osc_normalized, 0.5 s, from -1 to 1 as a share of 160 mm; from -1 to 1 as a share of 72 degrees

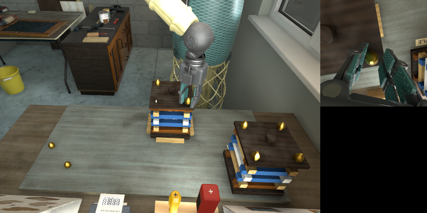R 689 -103 1050, 0 -1 -100, 43 90 -1, 33. Base. Camera 1260 -151 1514, -74 -8 -67, -11 99 0

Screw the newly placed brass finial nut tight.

[-0.011, 0.010, -0.013, 0.015, -0.001, 0.007, 0.41, 0.000, 0.000, 0.000]
